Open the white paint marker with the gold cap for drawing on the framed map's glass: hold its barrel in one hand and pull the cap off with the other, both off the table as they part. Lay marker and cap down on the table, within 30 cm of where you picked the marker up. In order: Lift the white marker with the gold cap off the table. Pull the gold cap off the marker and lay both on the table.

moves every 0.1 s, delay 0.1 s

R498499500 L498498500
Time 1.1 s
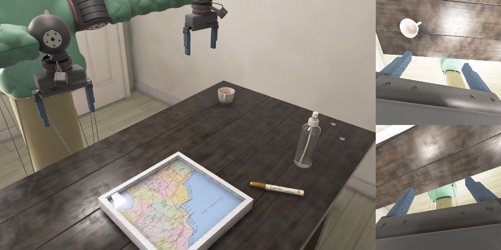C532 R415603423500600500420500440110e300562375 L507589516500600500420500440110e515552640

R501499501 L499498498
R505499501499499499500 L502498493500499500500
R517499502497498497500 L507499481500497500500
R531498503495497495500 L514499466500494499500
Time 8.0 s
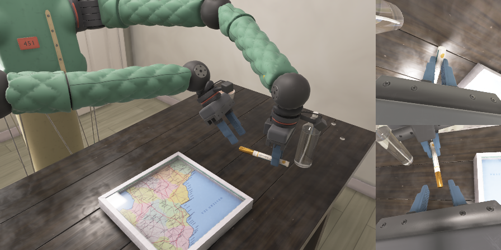C532 R531624428558572462446500416042e380573404 L555634412500600500446500416014e518555533

hold
R499500500
R501502498 L499498501
R504507495
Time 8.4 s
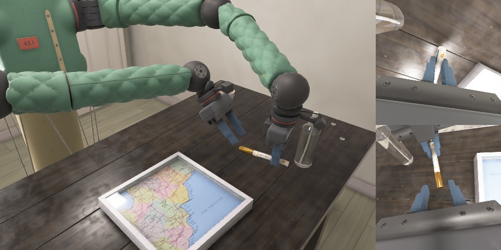C532 R531625427558572462446500416042e380573404 L555634413500600500446500416014e518555534

R510513493
R512515492
R510513494
R506507496500499499500
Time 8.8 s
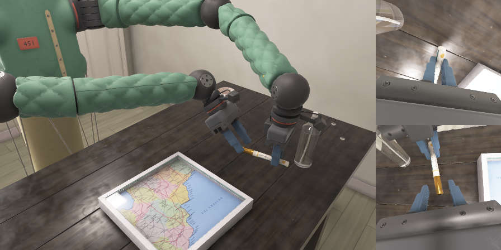C532 R536630424558572462446500416042e383576406 L555634412500600500446500416014e518555534

R502502498
R499499499 L498497500
R499498500500500500500
R499498500
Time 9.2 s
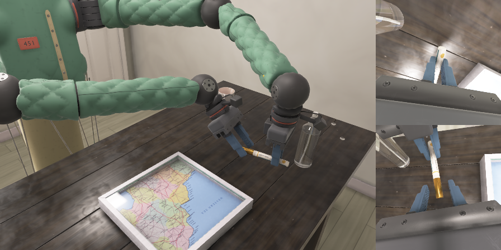C532 R537632423559572463446500416042e384577407 L555634412500600500446500416014e518555534

hold
hold
R498498501500500500460
R498498500500500500460
R498498500500500500461
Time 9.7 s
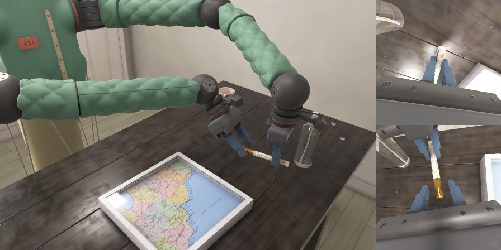C532 R537632424559572463446500416028e384577407 L555634412500600500446500416014e518555534

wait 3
R498498501
R497498501
R495498503
R492498505
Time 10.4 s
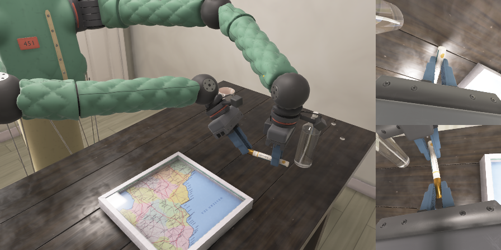C532 R537632423559572463446500416014e384577407 L555634412500600500446500416014e518555534

R486498508
R480498513
R473498518
R467497522
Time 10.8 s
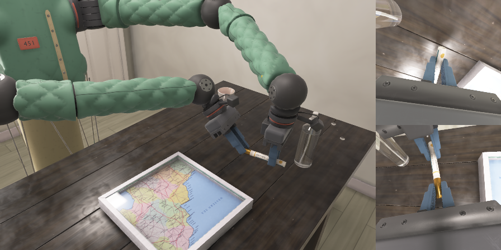C532 R534633425559571462446500416014e382577406 L553634413499600500446500416014e518555534

R474497514e491509494
R484499510e497510499
R492499505e502506502
hold
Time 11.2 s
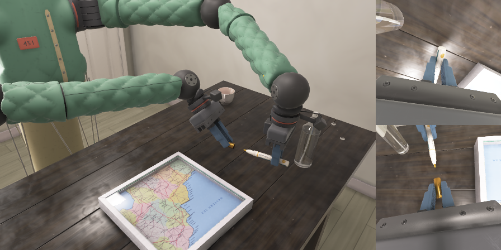C532 R524632432559572463446500416014e376578401 L555634412500600500446500416014e518555534

hold
L498497501
R498498500
hold
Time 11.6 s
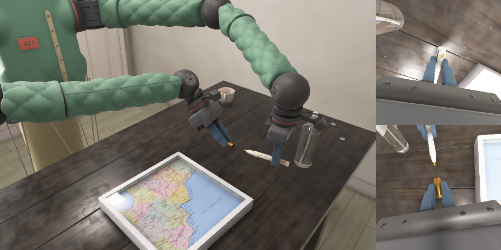C532 R524632432558572463446500416014e376577401 L555634412500600500446500416014e518555534

hold
R498499500
hold
R498498500
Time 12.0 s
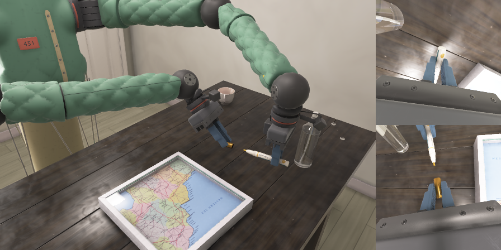C532 R523633432558572463446500416014e376577401 L555634412500600500446500416014e518555534

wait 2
R499501500 L498500500
R499505500 L499504500
R498514501 L499514500
R498522501 L498522500
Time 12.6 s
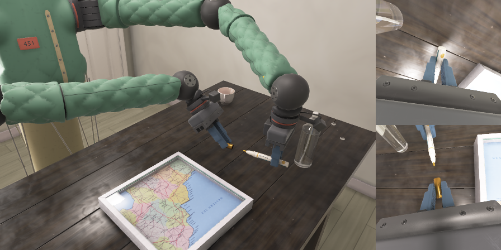C532 R523634432559572463446500416014e376579401 L555636412500600500446500416014e518557533

R499527500 L498526500
R499526500 L498525501
R498518500 L498519501
R498511500 L498511501
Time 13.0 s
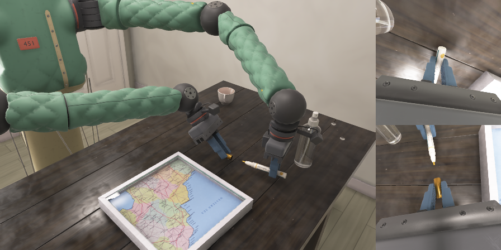C532 R524646432559572463446500416014e376585402 L555647412500600500446500416014e518563532

R498505500 L498504500
R498501501
L499499501
L499499501
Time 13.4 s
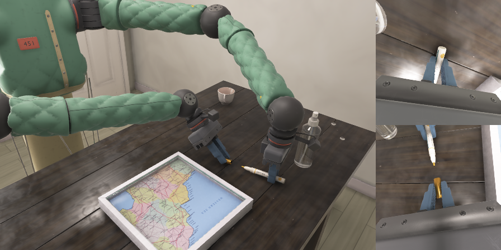C532 R523648432559572463446500416014e376586403 L555650412500600500446500416014e518564532

hold
hold
R499499500500500500522 L499499500500500500522
hold
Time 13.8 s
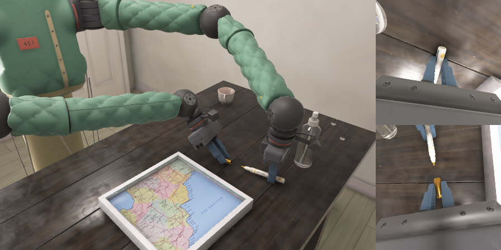C532 R523648432559572463446500416020e376586403 L555650412499600500446500416014e518564531

hold
hold
hold
hold
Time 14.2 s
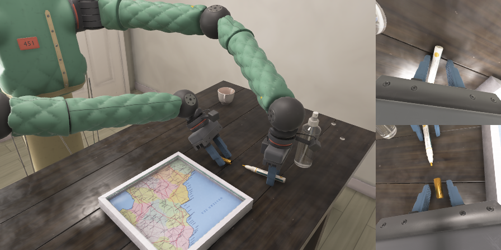C532 R523648432558572463446500416036e377586403 L555650412500600500446500416035e518564531

R498495501 L498496501
R498492501 L498492501
R497482501 L499481500
R496468501 L501466499e494490488
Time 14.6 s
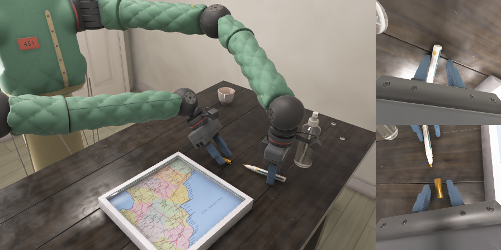C532 R523645432558572463446500416036e376584402 L555647412500600500446500416036e518562532

R493457503 L504456497e493488485
R489453506 L506453495e491489482
R489461507 L507462494e490495478
R492477505 L506476496e491501480
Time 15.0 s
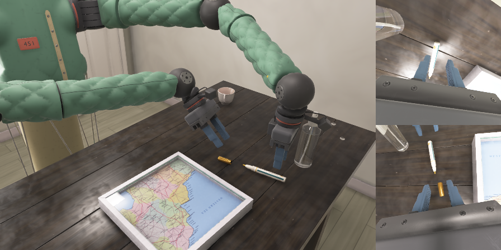C532 R520628434559572463446500416036e374575400 L558630410500600500446500416036e517554531

R496489502 L503489498e493507482
R498496501
L499498500
hold
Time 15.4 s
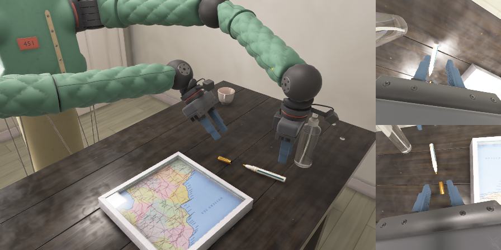C532 R519626435558572463446500416036e374573399 L559628410499600500446500416036e516554530

hold
hold
hold
L498498500
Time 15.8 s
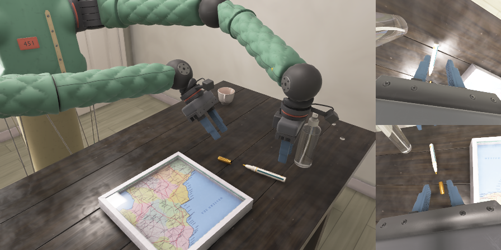C532 R519626435558572463446500416036e374573399 L559627410500600500446500416036e516553530

hold
hold
hold
hold
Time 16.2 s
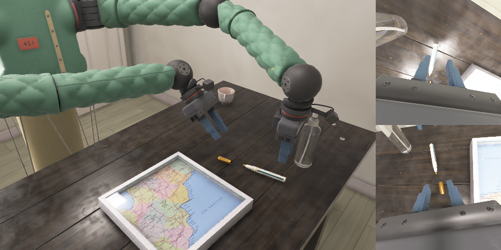C532 R519626435558572463446500416036e374573399 L559628410500600500446500416036e516553530

hold
hold
hold
hold
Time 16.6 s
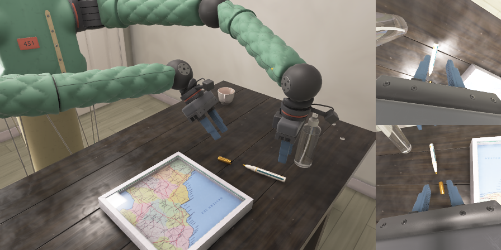C532 R519626435558572463446500416036e374573399 L559627410500600500446500416036e516553530

done
